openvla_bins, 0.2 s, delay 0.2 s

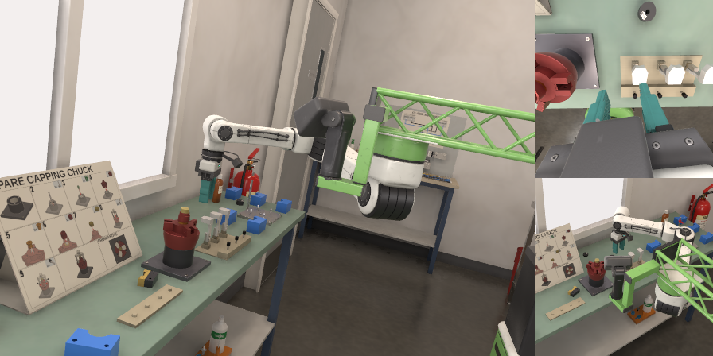R -195 61 1442, -17 96 20, 15 -17 97, 44. Base. Camera 564, 17 -96 -20

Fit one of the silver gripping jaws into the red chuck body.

127 137 132 127 131 128 119 128 128 128
